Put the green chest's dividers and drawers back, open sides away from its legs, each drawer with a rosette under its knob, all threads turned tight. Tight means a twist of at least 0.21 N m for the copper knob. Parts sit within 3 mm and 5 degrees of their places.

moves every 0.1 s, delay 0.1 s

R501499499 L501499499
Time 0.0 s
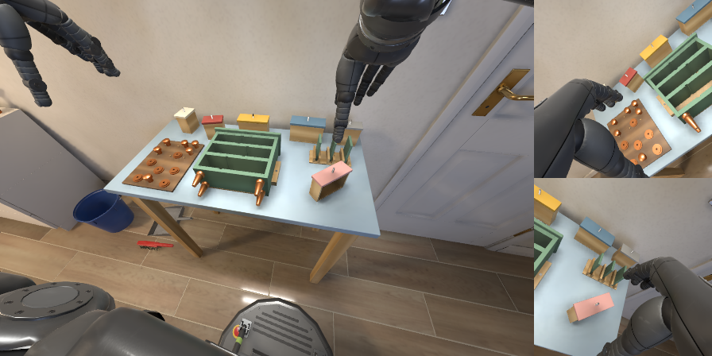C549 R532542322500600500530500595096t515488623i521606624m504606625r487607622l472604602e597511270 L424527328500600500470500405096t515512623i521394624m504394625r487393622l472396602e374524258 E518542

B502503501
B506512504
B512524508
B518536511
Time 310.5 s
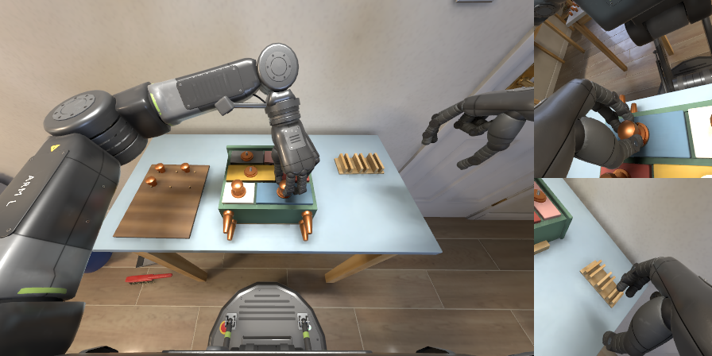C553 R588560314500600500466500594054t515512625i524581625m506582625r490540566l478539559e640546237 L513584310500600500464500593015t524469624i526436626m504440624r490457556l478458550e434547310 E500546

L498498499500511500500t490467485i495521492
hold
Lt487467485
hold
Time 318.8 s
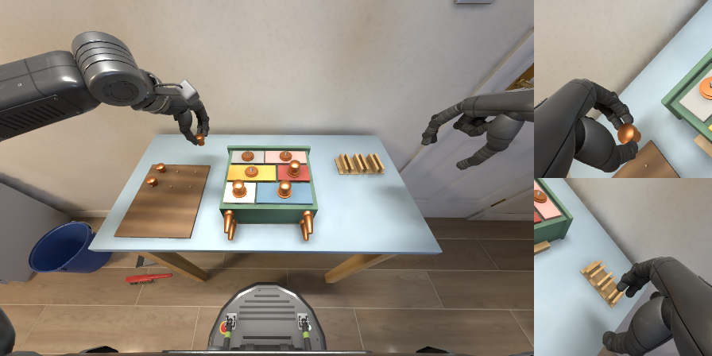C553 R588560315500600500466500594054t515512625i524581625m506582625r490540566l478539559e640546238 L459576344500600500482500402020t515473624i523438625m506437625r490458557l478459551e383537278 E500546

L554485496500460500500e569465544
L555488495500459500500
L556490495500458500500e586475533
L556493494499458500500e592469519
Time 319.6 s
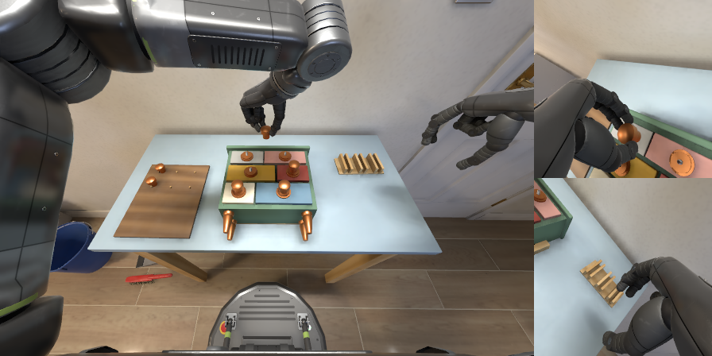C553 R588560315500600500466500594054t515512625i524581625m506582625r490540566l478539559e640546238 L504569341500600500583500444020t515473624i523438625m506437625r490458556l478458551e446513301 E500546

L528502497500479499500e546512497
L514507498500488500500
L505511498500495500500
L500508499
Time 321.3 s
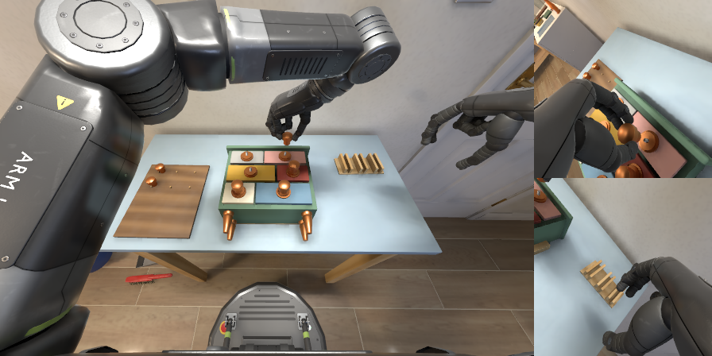C553 R587560315500600500466500594054t515512625i524581625m506582625r490540566l478539559e640546238 L514573340500600500595500469021t515473624i524438625m507437625r490457556l478458551e466519302 E500546

L499514498499499500500
L499519498498500500500e500516506
L498515499e500515506
L498509499e501510504
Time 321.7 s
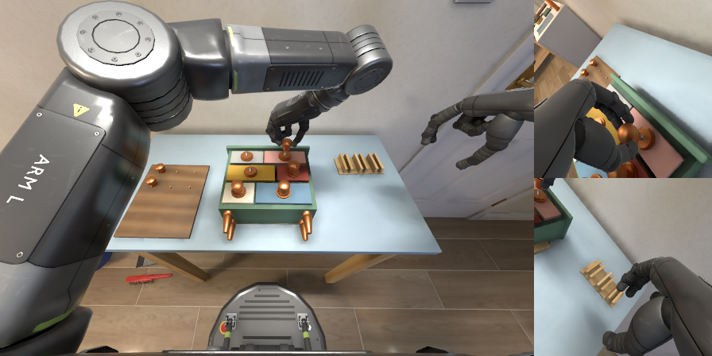C553 R587560315500600500466500594054t515512625i524581625m506582625r490540566l478539559e639546238 L514579340500600498595499469021t515473624i524438625m507437624r490457556l478458551e466523303 E500546

L499505499e502506502
L500505498
L499507499
L499506499
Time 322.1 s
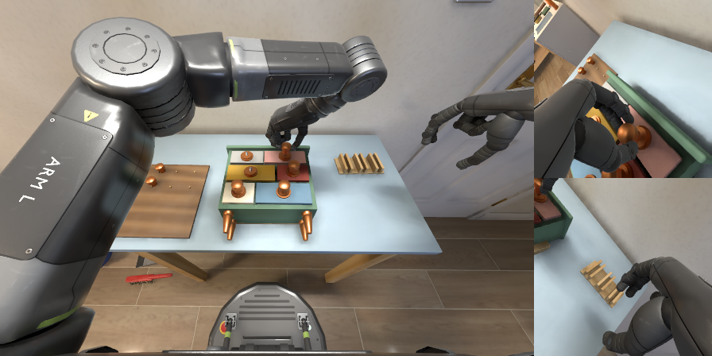C553 R587560314500600500466500594054t515512625i524581625m506582625r490540566l478539559e640546238 L514581340500600498595499470021t515473624i524438625m507437624r490457556l478458551e466526305 E500546

hold
hold
L499500499500512500500t502487497i499506499m499507498
L499500499500525500500t502482495i498509498m499509497
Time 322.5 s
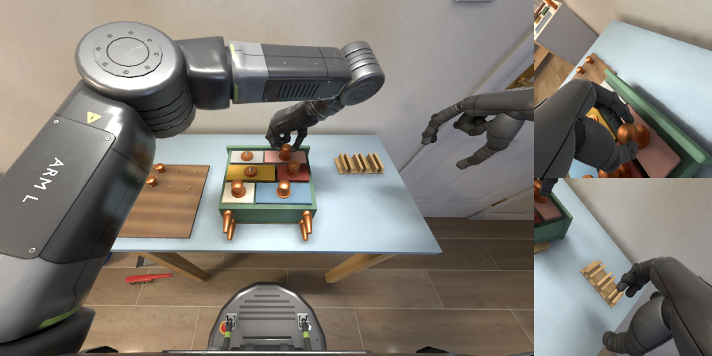C553 R587560315500600500466500594054t515512625i524581625m506582625r490540566l478539559e640546238 L514583340500600498595499469021t515473624i524438625m507437624r490457556l478458551e466527305 E500546

Re500501498 L500500500500542500500t502481494i498509497e471499505
L500500500500554500500t501480494i498510496m500510496e461494504
L500500499500561500500
L500500499500563500500
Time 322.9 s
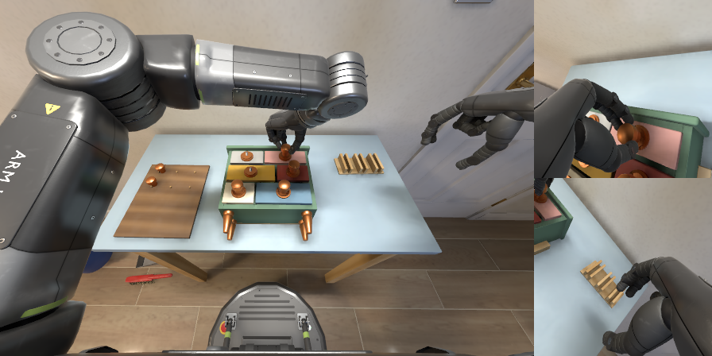C553 R587560315500600500466500594054t515512625i524581625m506582625r490540566l478539559e640546238 L514583341499600498559499419019t515472624i524438625m506438624r490457556l478458551e455525306 E500546

L500500499500563500500
L500500499500562499500
L500500498501561499500e450518497
L500500498501557499500
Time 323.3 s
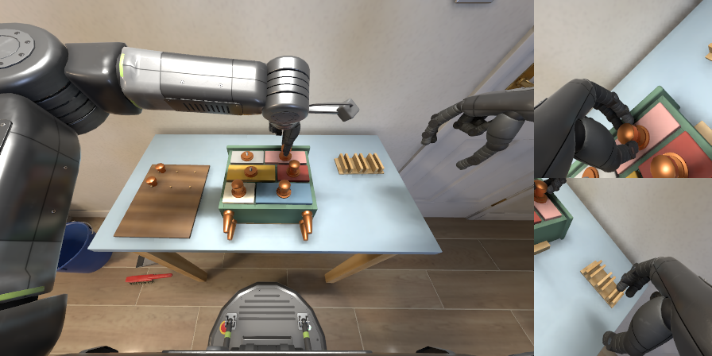C553 R588560315500600500466500594054t515512625i524581625m506582625r490540566l478539559e640546238 L515583340497600500475499403019t515472624i524439625m506438624r490457556l478458551e433527306 E500546

L500500498500552500500
L499500499500547500500
L499500499500546499500
L499500499500545499500e497523503
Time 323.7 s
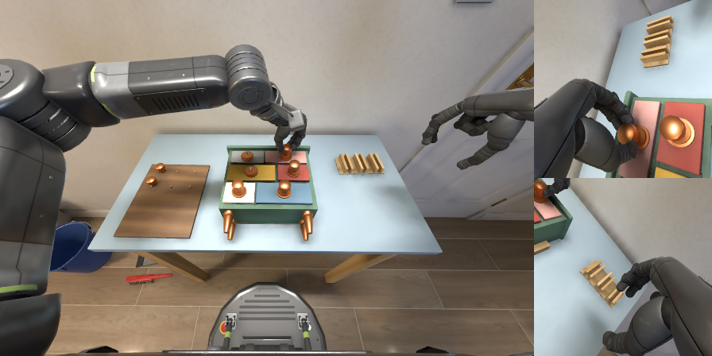C553 R588560315500600500466500594054t515512625i524581625m506582625r490540566l478539559e640546237 L515583340498600502417499444019t515472624i524438625m506438624r490457556l478458551e420535305 E500546

L499500499500546499500e507518505
L499500499500548500500
L499500499499550500500
L499500499499554500500
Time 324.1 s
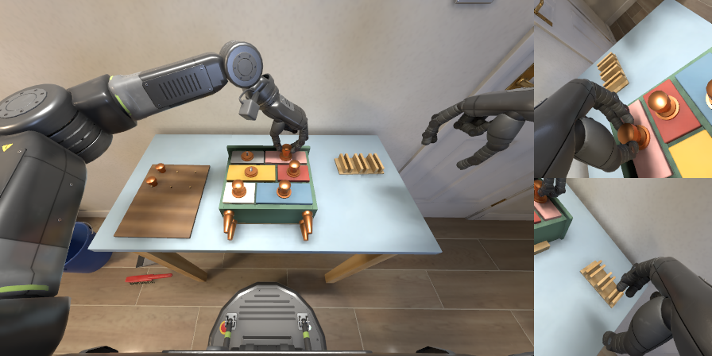C553 R588560315500600500466500594054t515512625i524581625m506582625r490540566l478539559e640546238 L515583340499600504400499506019t515472624i524438625m506438624r490457556l478458551e422543307 E500546

L499500499499558500500e551508509
L499500498500560500500
L498501498500563501500e570491502
L498501498500562501500e572482496
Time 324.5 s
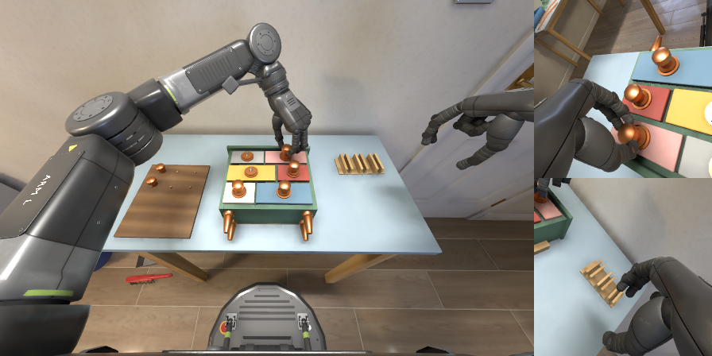C553 R588560315500600500466500594054t515512625i524581625m506582625r490540566l478539559e640546237 L515583340502600503436499577019t516472624i524438625m506438624r490457556l478458551e440548311 E500546

L499500498499541501500
L499499498499518500500
Lt499480494i498509498m500509497
hold
